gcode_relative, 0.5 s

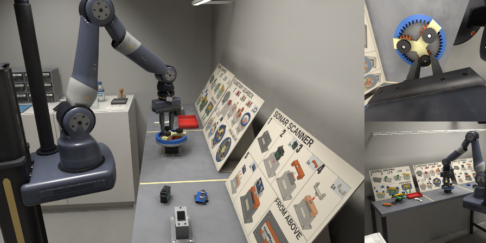R 409 64 101, 0 0 -100, -99 -14 0, 28. Base. Camera 71 -1026 529, 33 88 -33, 94 -35 -1

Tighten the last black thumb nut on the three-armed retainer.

G91 G1 X0.8 Y-0.3 Z-0.2 A-0.1 B0.0 C-8.0 S20.2
